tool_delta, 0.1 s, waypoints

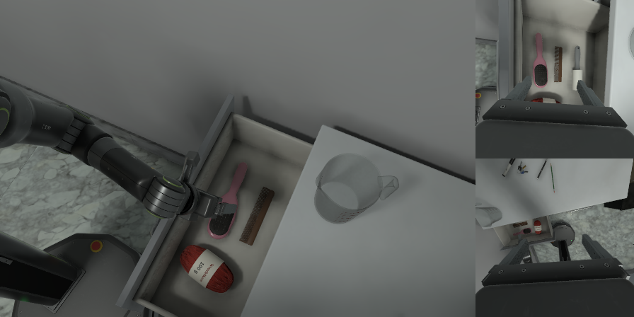R -21 454 -104, 0 100 0, -52 0 -85, 110. L -51 985 303, 42 88 24, 85 -28 -45, 93. Camera 1219, 1 92 39, 100 -1 0

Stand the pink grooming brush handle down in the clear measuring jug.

R498500500500500500500 L477497562517503500500
